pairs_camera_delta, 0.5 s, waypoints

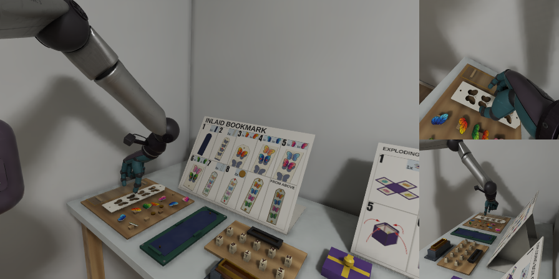R -262 151 773, -19 98 9, -77 -20 61, 32, tips 15 14 124, 15 79 125, 6 44 74, -10 40 66, -22 39 60. Base. Camera 423, 4 -96 -26

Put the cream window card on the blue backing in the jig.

position x=+1 y=+34 z=+11 rotation rx=-1.5 ry=-0.3 rz=+1.0 grip=+1 thumb thumb_x=-1 thumb_y=+1 thumb_z=+0 index index_x=+1 index_y=+0 index_z=+0 middle middle_x=+0 middle_y=+0 middle_z=+1 ring ring_x=+0 ring_y=+0 ring_z=+1 little little_x=+0 little_y=+0 little_z=+1 | base forward=+0 left=+0 turn_left=+0.0
